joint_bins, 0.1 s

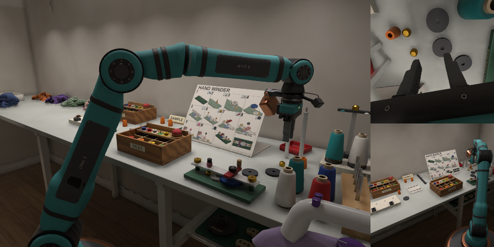R joints 22 20 76 0 84 -133, 804 -297 943, 0 1 -100, -93 -36 0, 38. Base. Camera 62 -814 1220, 51 82 -26, 85 -53 -1

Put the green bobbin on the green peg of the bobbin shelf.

131 135 121 128 128 125 89 128 128 128
